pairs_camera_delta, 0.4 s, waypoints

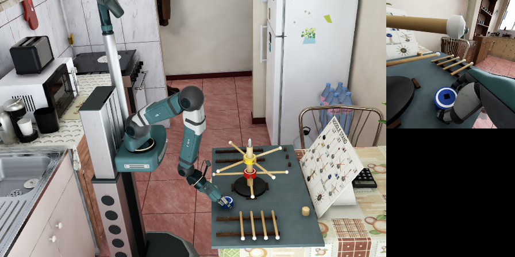R 147 328 1746, 60 56 58, 39 43 -82, 32, tips 16 14 124, 16 77 125, 6 44 63. Base. Camera 1192, -8 -87 -50

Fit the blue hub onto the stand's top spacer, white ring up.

position x=-1 y=+1 z=+0 rotation rx=-2.1 ry=-4.9 rz=+2.2 grip=-15 thumb thumb_x=+1 thumb_y=+10 thumb_z=-1 index index_x=+0 index_y=-9 index_z=-1 middle middle_x=+0 middle_y=+0 middle_z=+0 | base forward=+0 left=+0 turn_left=+0.0
